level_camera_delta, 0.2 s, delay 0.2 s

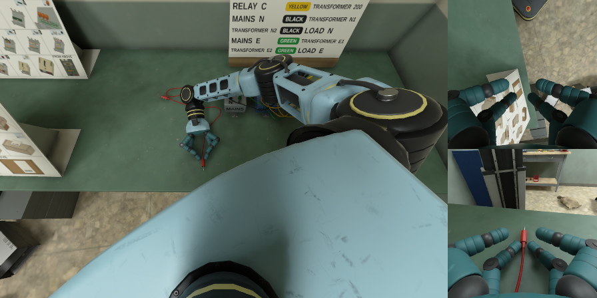R -75 567 205, 16 35 -92, -99 1 -17, 32, tips 19 -24 109, 19 24 109, -19 16 131, -19 -10 132. L -502 269 92, 0 100 0, -23 0 -97, 32, tips 19 24 109, 19 -24 109, -19 -17 131, -19 17 131. Base. Head -34 68. Camera 594, 0 93 38, 100 0 0

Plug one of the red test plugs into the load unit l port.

R499504498493500500501i500500500m500499497r500490498 L499500500500500500499t500500500i500500500m500501500r500499500 B500500500 E500500
